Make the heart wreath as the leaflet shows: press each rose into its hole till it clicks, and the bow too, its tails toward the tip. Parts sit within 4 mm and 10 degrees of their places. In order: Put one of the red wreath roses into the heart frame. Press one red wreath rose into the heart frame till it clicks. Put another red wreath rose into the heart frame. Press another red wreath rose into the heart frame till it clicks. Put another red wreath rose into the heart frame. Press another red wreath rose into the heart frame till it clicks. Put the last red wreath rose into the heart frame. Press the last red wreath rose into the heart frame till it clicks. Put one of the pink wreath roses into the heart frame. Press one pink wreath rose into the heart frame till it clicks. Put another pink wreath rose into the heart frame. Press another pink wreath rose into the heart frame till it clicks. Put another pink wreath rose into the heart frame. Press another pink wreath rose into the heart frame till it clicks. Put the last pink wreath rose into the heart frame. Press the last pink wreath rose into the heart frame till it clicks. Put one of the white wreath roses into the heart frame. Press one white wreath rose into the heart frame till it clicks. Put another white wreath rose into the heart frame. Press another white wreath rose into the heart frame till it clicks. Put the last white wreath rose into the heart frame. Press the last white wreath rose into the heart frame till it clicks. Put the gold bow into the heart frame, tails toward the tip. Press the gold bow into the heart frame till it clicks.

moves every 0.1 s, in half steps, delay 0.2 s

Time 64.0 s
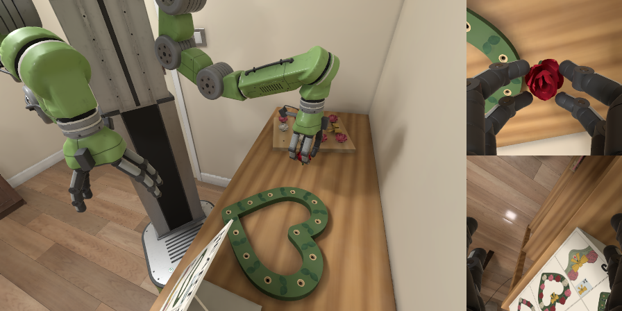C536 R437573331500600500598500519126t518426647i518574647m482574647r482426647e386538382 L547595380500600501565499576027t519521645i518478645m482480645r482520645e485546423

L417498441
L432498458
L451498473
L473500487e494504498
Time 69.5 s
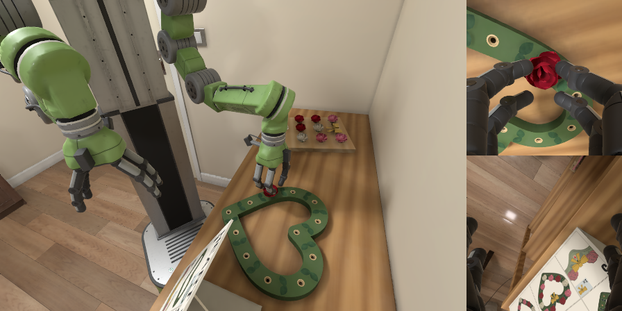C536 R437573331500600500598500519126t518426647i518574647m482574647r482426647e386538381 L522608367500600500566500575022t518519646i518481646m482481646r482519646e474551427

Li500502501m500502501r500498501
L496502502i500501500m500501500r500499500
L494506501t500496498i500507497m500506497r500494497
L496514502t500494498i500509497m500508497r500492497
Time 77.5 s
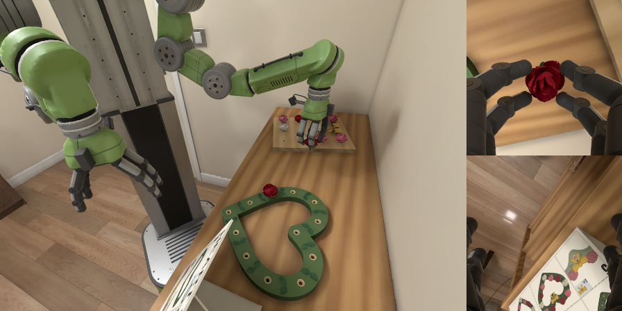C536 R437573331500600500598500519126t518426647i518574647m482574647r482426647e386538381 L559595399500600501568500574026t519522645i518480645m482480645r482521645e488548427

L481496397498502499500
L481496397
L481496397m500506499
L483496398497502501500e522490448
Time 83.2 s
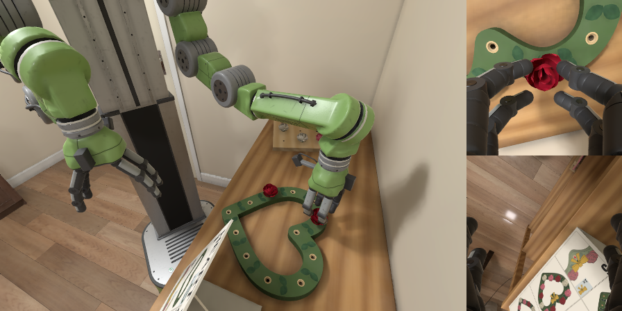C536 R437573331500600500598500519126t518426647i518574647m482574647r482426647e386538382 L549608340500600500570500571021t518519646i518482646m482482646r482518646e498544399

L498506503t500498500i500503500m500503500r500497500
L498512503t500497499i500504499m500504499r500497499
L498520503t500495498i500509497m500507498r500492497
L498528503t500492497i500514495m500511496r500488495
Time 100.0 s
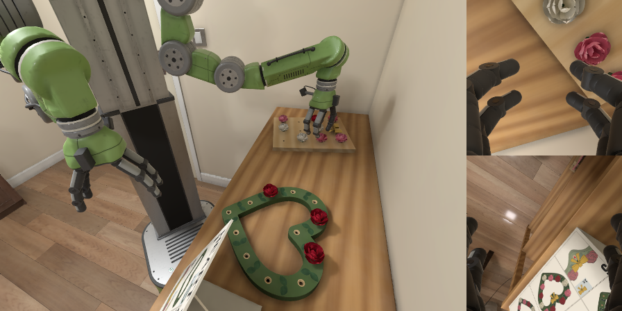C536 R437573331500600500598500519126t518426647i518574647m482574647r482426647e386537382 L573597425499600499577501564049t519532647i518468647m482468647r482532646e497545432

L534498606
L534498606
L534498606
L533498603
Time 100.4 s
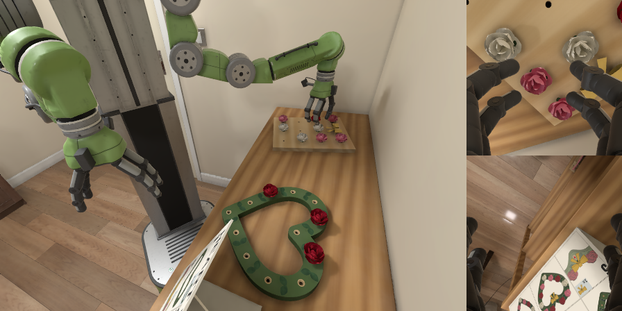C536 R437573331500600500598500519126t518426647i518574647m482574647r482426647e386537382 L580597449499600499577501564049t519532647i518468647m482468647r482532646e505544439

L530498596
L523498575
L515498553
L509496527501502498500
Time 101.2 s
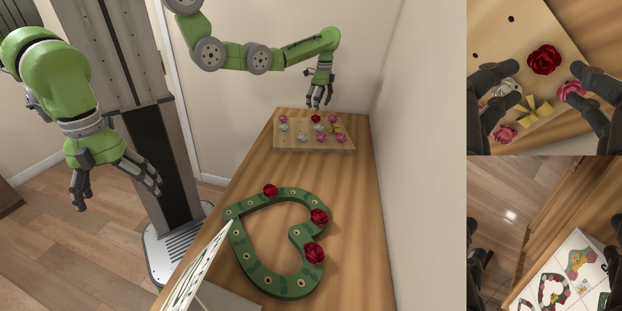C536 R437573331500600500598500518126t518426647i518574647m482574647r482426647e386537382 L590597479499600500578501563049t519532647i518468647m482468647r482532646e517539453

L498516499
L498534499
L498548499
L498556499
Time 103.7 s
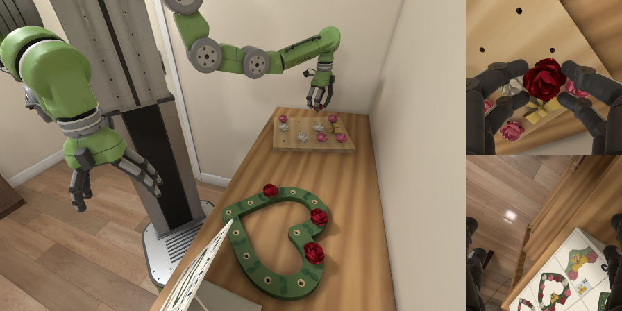C536 R437572331500600500598500519126t518426647i518574647m482574647r482426647e386537382 L588596472500600501579499561031t519524646i518477646m482477646r482523646e514541449

L460500397499514502500
L457500398499514502500
L456498399497512501500
L453498400497512501500i500508498
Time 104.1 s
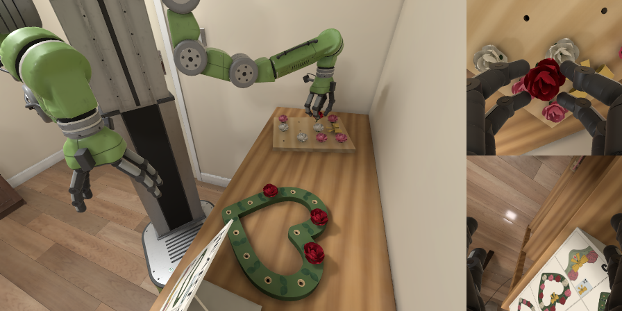C536 R437573331500600500598500519126t518426647i518574647m482574647r482426647e386537382 L579596447500600501585499552028t519522645i518478645m482479645r482522645e502545437

L453498400499514502500m500507498
L450498401499514502500
L449500402499512502500i500507498
L449500402499512502500
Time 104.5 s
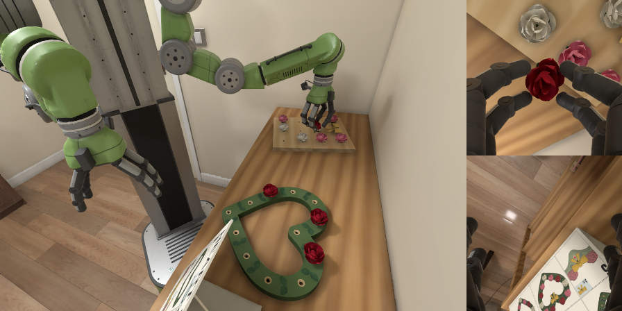C536 R437573331500600500598500519126t518426647i518574647m482574647r482426647e386537382 L571596427500600501590499545027t519522645i518479645m482480645r482521645e495546433

L446498403497514501500
L445498404497514501500
L445498404497514501500
L443498405499514502500
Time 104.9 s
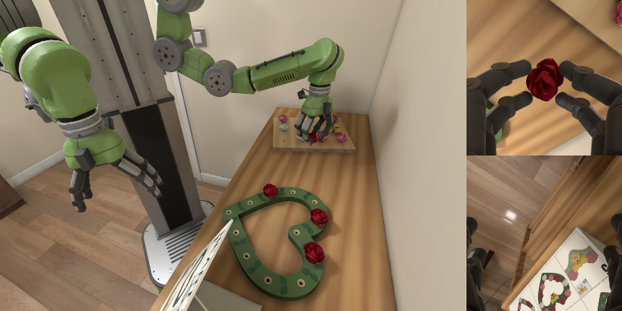C536 R437573331500600500598500519126t518426647i518574647m482574647r482426647e386537382 L560595406500600501593500536025t519521645i518480645m482480645r482520645e488546428

L442498407499512502500
L442500407499512502500
L440498408497514501500
L439498410497514501500
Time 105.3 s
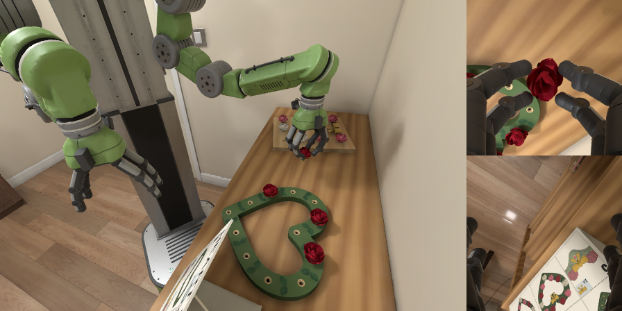C536 R437573331500600500598500519126t518426647i518574647m482574647r482426647e386537382 L547595383500600501597500525025t519521645i518480645m482481645r482520644e483545423

L439498410499512502500e498500470
L437498411499512502500
L435498412497512501500
L434498414497512501500
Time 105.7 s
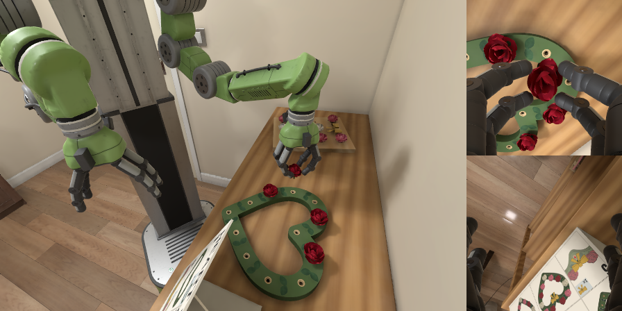C536 R437573331500600500598500519126t518426647i518574647m482574647r482426647e386537382 L536595365500600501599500517024t519521645i518480645m482481645r482520644e483545419

L434498414499514502500
L433498416499514502500
L433496416497512501500
L432498417498512499500
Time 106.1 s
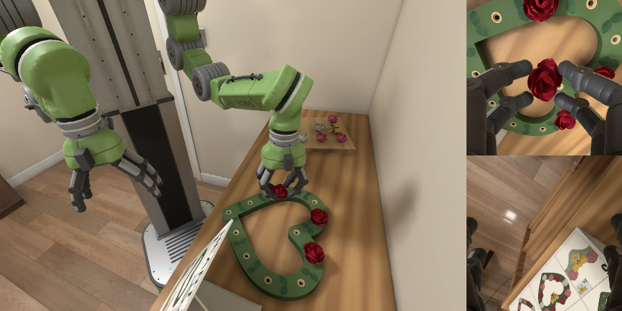C536 R437573331500600500598500519126t518426647i518574647m482574647r482426647e386537382 L522595345500600501600500507024t519520645i518481645m482481645r482519644e482543410

L435498424500512500500
L440496432499510502500
L450496446497508501500
L463498461497506501500r500495499
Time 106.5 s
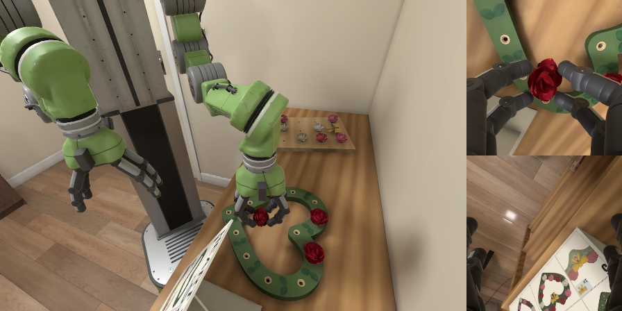C536 R437573331500600500598500519126t518426647i518574647m482574647r482426647e386537382 L506595325500600501600500497023t519520645i518481645m482481645r482519644e480539395

L482498481t500498499i500503499m500503499r500497499
L493498496499502502500t500499500i500501500m500501500r500499500
hold
Lt500499500
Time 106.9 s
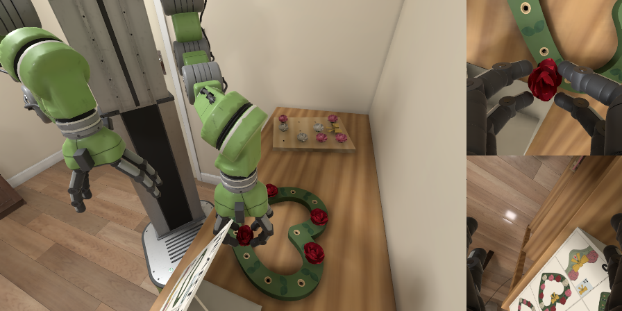C536 R437573331500600500598500519126t518426647i518574647m482574647r482426647e386537382 L500594317500600501600500493023t519520645i518481645m482481645r482519644e479538391

Lt500496499i500505499m500505499r500495499
hold
hold
L501498503t500496500
hold
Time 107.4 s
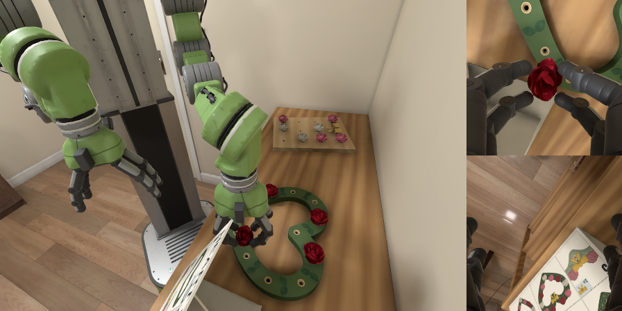C536 R437573331500600500598500519126t518426647i518574647m482574647r482426647e386537382 L500595317499600500600501492023t519520645i518481645m482481645r482519645e479538391

L501500503
hold
hold
L499514504
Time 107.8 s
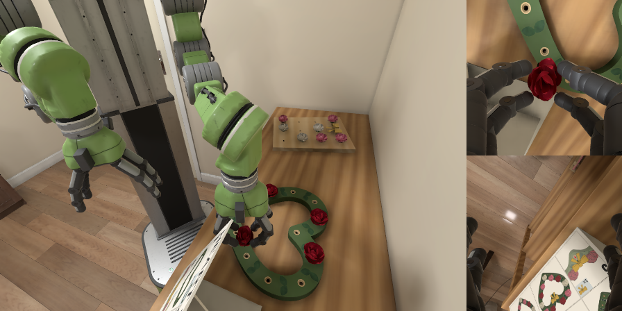C536 R437573331500600500598500519126t518426647i518574647m482574647r482426647e386537382 L500595318499600500600501492023t519520646i518480645m482481645r482519645e479538392

L500534507
L501548510
L501554510
L500548507498500499500
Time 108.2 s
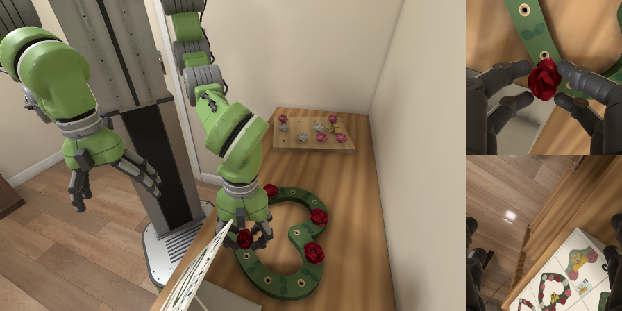C536 R437573331500600500598500519126t518426647i518574647m482574647r482426647e386537382 L500601319499600501600501493023t519519646i518480645m482481645r482519645e479541393

L501538503
L499530502
L499524502
hold
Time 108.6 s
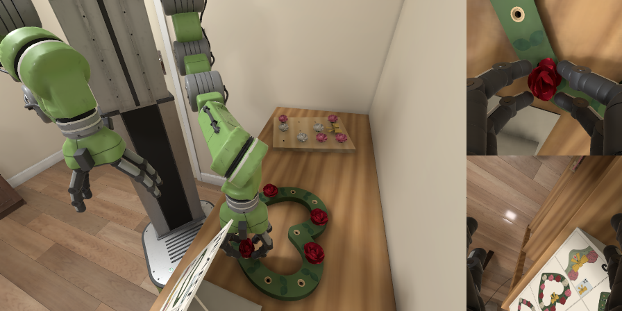C536 R437573331500600500598500519126t518426647i518574647m482574647r482426647e386537382 L500611319500600500600500493023t519519646i518481645m482481645r482519645e479544393

L499502502
hold
hold
Lt500498499i500503499m500503499r500497499
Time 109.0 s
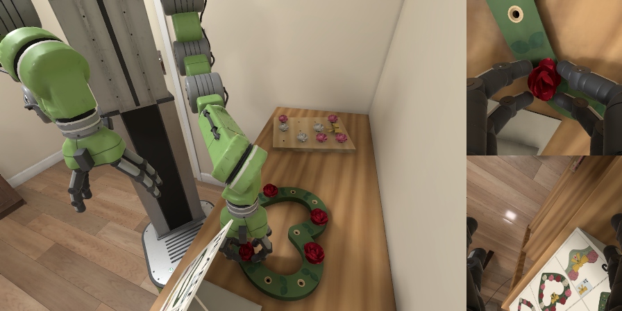C536 R437573331500600500598500519126t518426647i518574647m482574647r482426647e386537382 L500612319500600500600500492023t519519646i518481645m482481645r482519645e479545393

Lt500499500i500501500m500501500r500499500
Lt500501500i500499500m500499500r500501500
Lt500502500i500499500m500499500
Lt500502500i500498500m500498500r500502500
Lt500503500i500498500m500498500r500503500
Lt500506500i500494500m500494500r500506500
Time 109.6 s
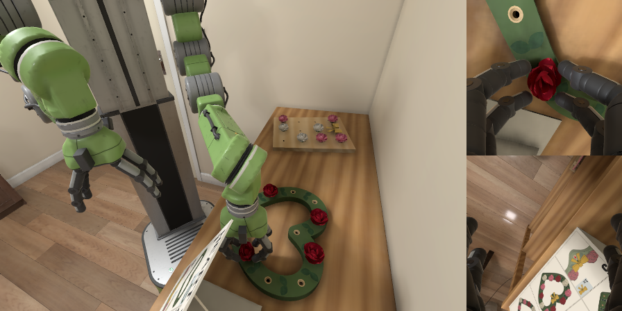C536 R437573331500600500598500519126t518426647i518574647m482574647r482426647e386537382 L500612319500600500600500493026t519521646i518479646m482480645r482520645e479545393

Lt500509500i500491500m500490500r500510501
Lt500508500i500492501m500491501
Lr500506501
hold
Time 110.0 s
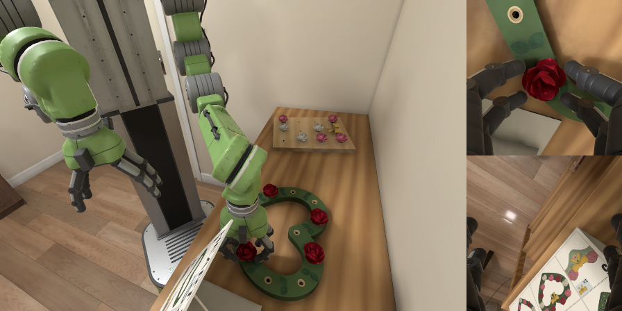C536 R437573331500600500598500519126t518426647i518574647m482574647r482426647e386537382 L500612319500600500600500493041t519529646i518472646m482472646r482528646e479545393

Li500499500
L499496502i500499500
L499486502
L499476502
L500474500
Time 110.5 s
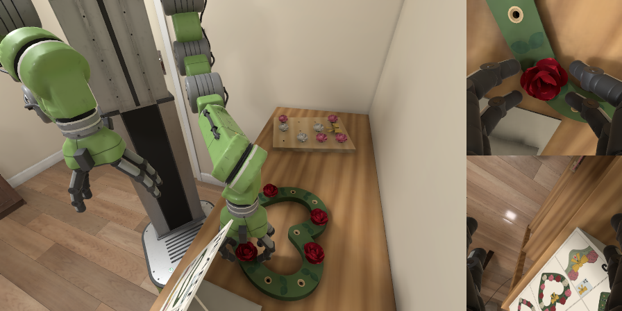C536 R437573331500600500598500519126t518426647i518574647m482574647r482426647e386537382 L500611319500600500600500493047t519532646i518468647m482469646r482531646e479545394

L501478503
L499486502
L499494502
hold
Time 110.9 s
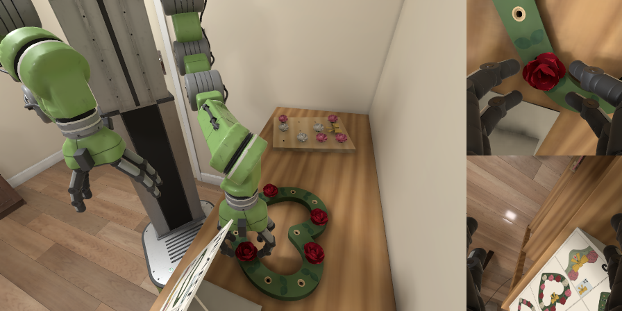C536 R437573331500600500598500519126t518426647i518574647m482574647r482426647e386537382 L500607319500600500600500493047t519532646i518468647m482469646r482531646e479544394

hold
Lt500498500i500503500m500503500r500498500
L499500502t500492500i500508500m500508500r500492500
L499502502t500489500i500512500m500512500r500489500
Lt500489500i500512500m500512500r500489500
L501502503t500489500i500511500m500511500r500489500
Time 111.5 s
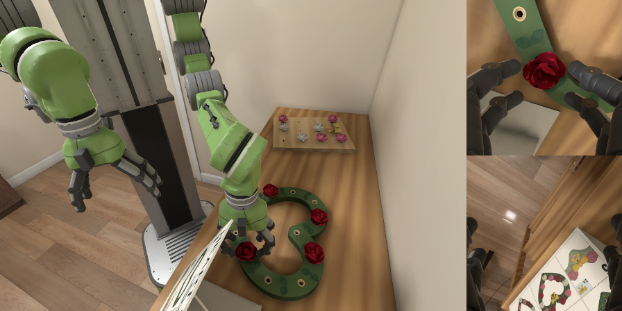C536 R437573331500600500598500519126t518426647i518574647m482574647r482426647e386537382 L500607319500600500600500493042t519529646i518471647m482471646r482529646e479543394

Lt500497500i500505499m500505499r500495499
L499502502i500502500m500501500r500499500
L499502502t499500500m500501500r500500501
L499508502t500496499i500505499m500505499r500495499
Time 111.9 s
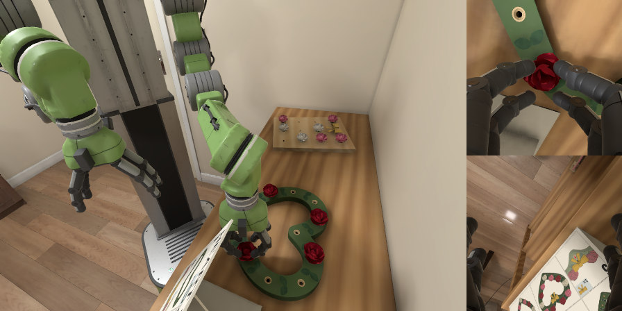C536 R437573331500600500598500519126t518426647i518574647m482574647r482426647e386537382 L500608319500600500600500493016t519517646i518484646m482484646r482516646e479544394

L501516503t500493498i500509497m500509497r500491497
L501524503r500492497
L502534504
L501534506t500497499
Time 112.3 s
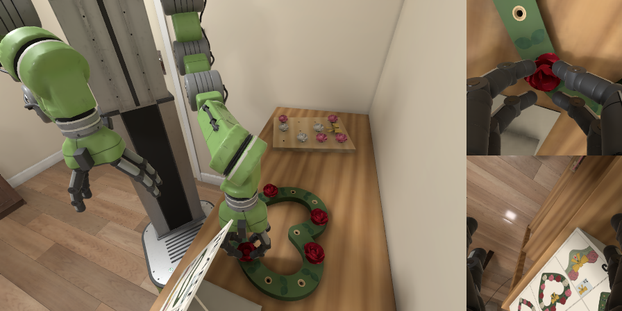C536 R437572331500600500598500519126t518426647i518574647m482574647r482426647e386537382 L500608319500600499600500492014t518514645i518484646m482486646r482516646e479544393

hold
hold
L502508504i500509498m500506499r500493498
L503480507t500502500i500503499m500500499r500498499
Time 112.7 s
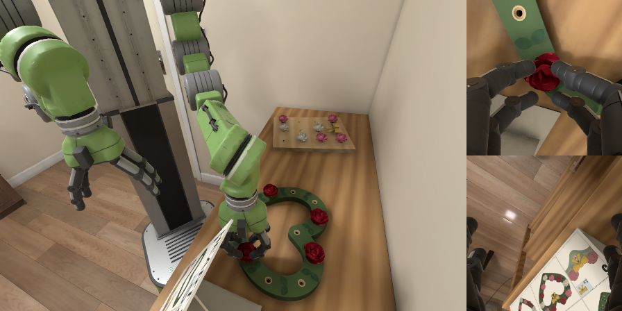C536 R436572332500600500598500519126t518426647i518574647m482574647r482426647e386537382 L500608319500600499600500492014t519514645i518483646m482486645r482516646e479544393

L508446513503498499500t500512501i500491500m500488501r500509500
L517422525500494500500t500519502i500480502m500479502r500519502e503482517
L537442557500490500500t500516502i500482502m500482502r500517502e506498538
L555478584500486500500t500509501
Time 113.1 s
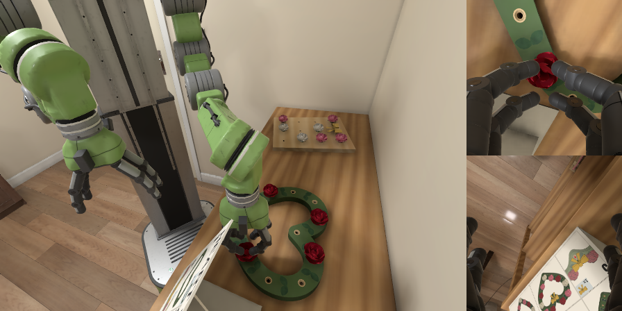C536 R437573330500600500598500519126t518426647i518574647m482574647r482426647e386537382 L502601320500600501600500494023t519521646i518482645m482482645r482519646e480541395

L566498593500482500500t500503500r500505500
L568500593500482500500m500498500
L568500590503482499500
L565502590503482499500
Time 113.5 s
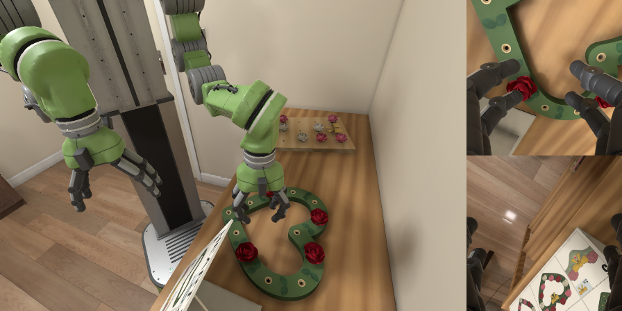C536 R437572331500600500598500519126t518426647i518574647m482574647r482426647e386537382 L512596335500600499600500503048t519533647i518468647m482469647r482532647e480543405

L564500592501482498500
L565500595501482498500
L565500595501482498500
L564500592503482499500
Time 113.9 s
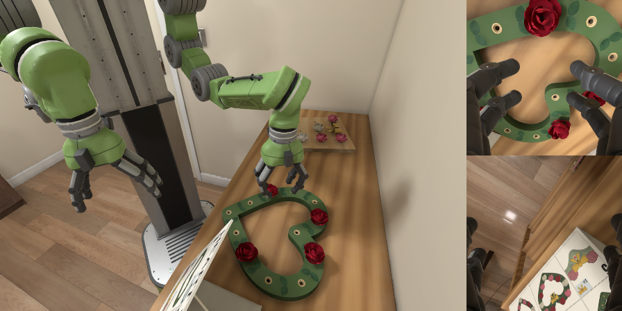C536 R437573331500600500598500519126t518426647i518574647m482574647r482426647e386537382 L528596358500600500598500518049t519533647i518468647m482468647r482533647e481545419

L565500590503482499500
L564500592501484498500
L564500592501484498500
L564498592501482498500
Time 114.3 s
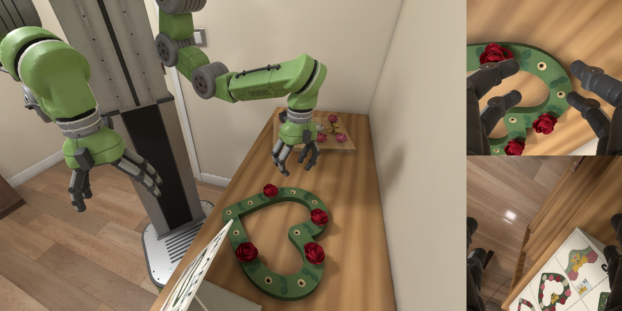C536 R437573331500600500598500519126t518426647i518574647m482574647r482426647e386537382 L542597378499600500595501531049t519533647i518468647m482468647r482533647e482546425

L564498592501482498500
L563500594501482498500
L564500592501482498500
L564500592503482499500
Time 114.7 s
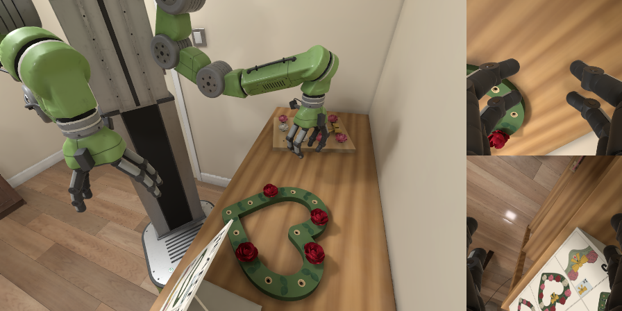C536 R437573331500600500598500519126t518426647i518574647m482574647r482426647e386537382 L556597398500600499590501544049t519533647i518468647m482468647r482533647e486546428

L564498592503482499500
L561498593501482498500
L561498590501484498500
L557498585501484498500
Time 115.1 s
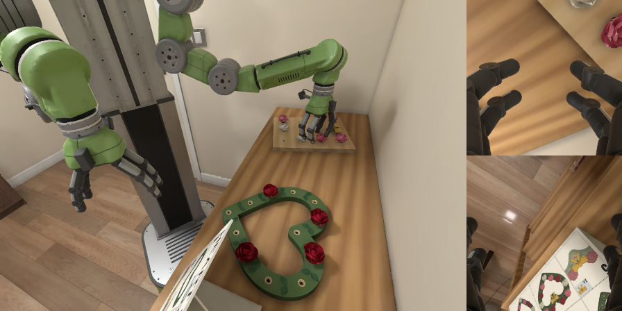C536 R437573331500600500598500519126t518426647i518574647m482574647r482426647e386537382 L568597416499600500584501554049t519533647i518468647m482468647r482533647e494545430

L544498567501486498500e541498517
Re501498498 L531498547501492498500e529502514
L516496523501496498500
L503496507
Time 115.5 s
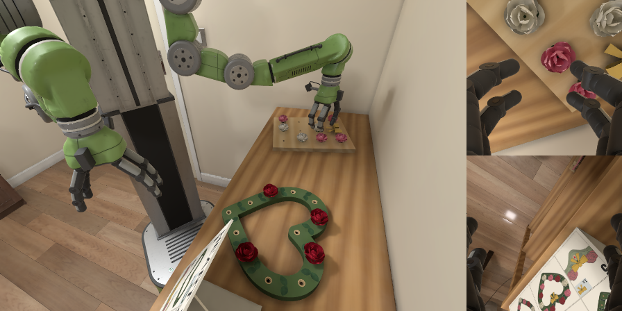C536 R437572331500600500598500519126t518426647i518574647m482574647r482426647e386537382 L580597434499600499577501564049t519533647i518468647m482468647r482533647e504544434

hold
hold
hold
hold
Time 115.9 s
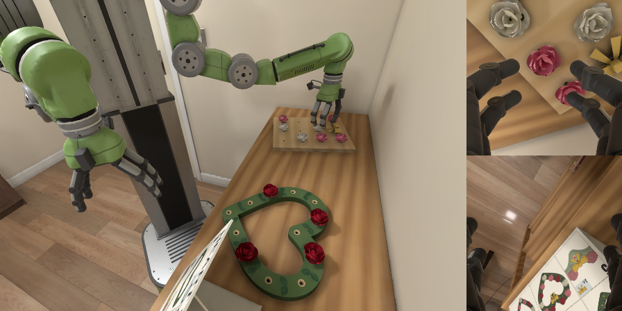C536 R437573331500600500598500518126t518426647i518574647m482574647r482426647e386537382 L582597437499600500576501565049t519533647i518468647m482468647r482533647e506544435

L498498499
hold
hold
hold
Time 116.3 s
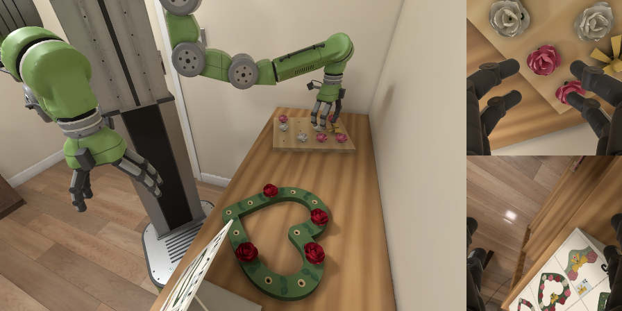C536 R437573331500600500598500519126t518426647i518574647m482574647r482426647e386537382 L582597437499600500576501565049t519533647i518468647m482468647r482533647e506544435

L497514501
L498534499
L498550499
L498556499
L496550499
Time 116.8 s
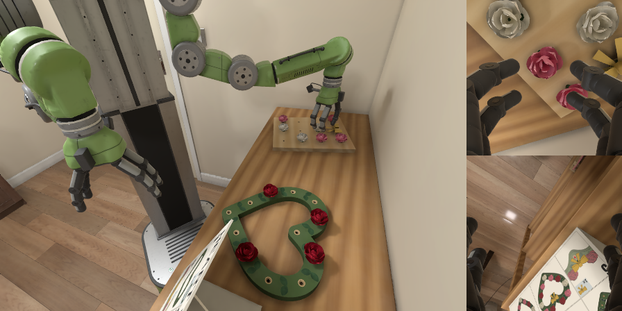C536 R437573331500600500598500518126t518426647i518574647m482574647r482426647e386537382 L582601437499600500576501565049t519533647i518468647m482468647r482533647e506545435

L497534501
L497516501
hold
hold
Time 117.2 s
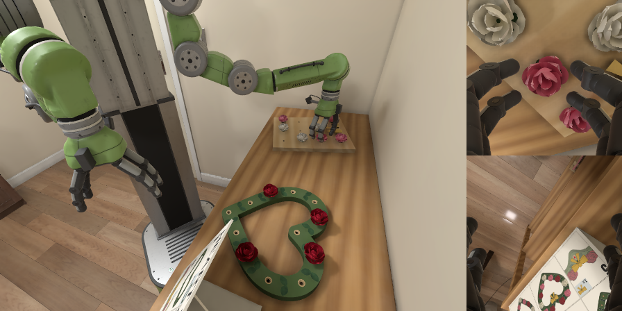C536 R437573331500600500598500519126t518426647i518574647m482574647r482426647e386537382 L582612436499600500576501565049t519533647i518468647m482468647r482533647e506549435

hold
Lt500497500i500503500m500503500r500497500
Lt500491500i500509500m500509500r500491500
Lt500494500i500505500m500505500r500494500
Lt500495499i500507499m500507499r500493499
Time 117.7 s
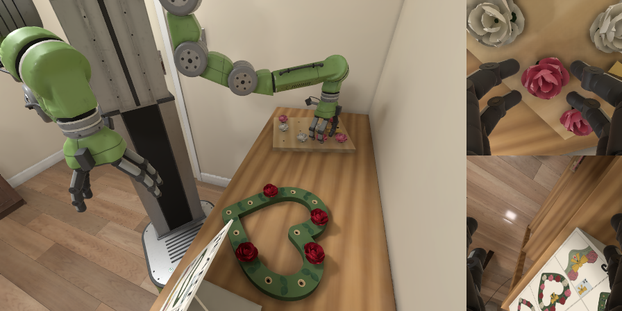C536 R437573331500600500598500519126t518426647i518574647m482574647r482426647e386537382 L582613436499600500576501565046t519531647i518469647m482469647r482532647e505549435

Lt500492498i500512497m500512497r500488497
Lt500493498i500511497m500510497r500490497
L497494501i500509498m500508498r500492498
L497476501
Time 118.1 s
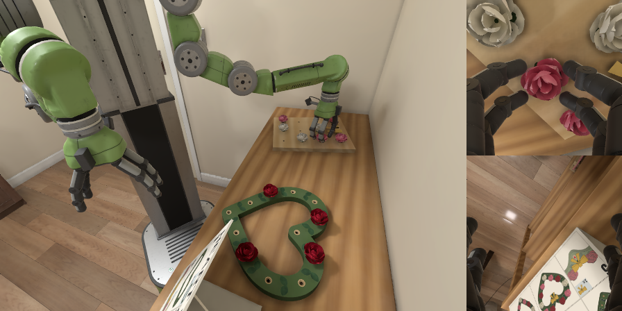C536 R437573331500600500598500519126t518426647i518574647m482574647r482426647e386537382 L582613436499600500576500565033t519525646i518476646m482476646r482524646e505549435

L497454501
L495432490
L488422475500502500500t500494498i500508498m500508498r500492498
L477442444500506500500t500493498i500509497m500509497r500491497
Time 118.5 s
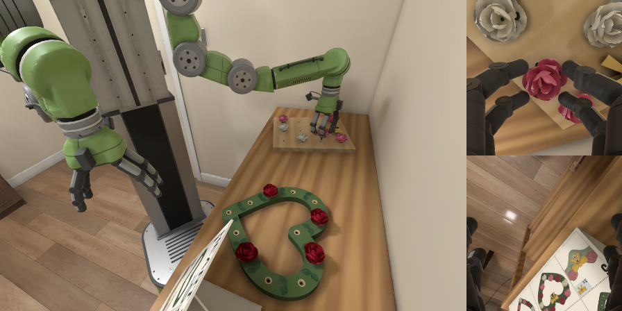C536 R437573331500600500598500519126t518426647i518574647m482574647r482426647e386537382 L582606436500600500576500565031t519524646i518477646m482477646r482524646e505548435

L465474418500510500500t500493498i500510497m500510497r500490497
L463490404499512502500t500493498i500510497r500490497
L461494403499512502500
L461498403499510502500
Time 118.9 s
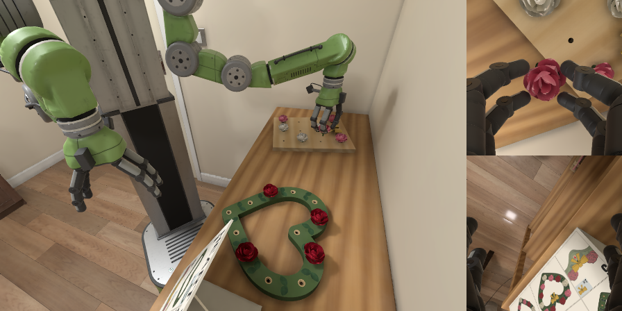C536 R437573331500600500598500518126t518426647i518574647m482574647r482426647e386537382 L577596422500600500579499561029t519523646i518478646m482478645r482522646e502544431

L463498404499510502500
L463496404500512500500
L461496403498512499500
L461496405497510501500
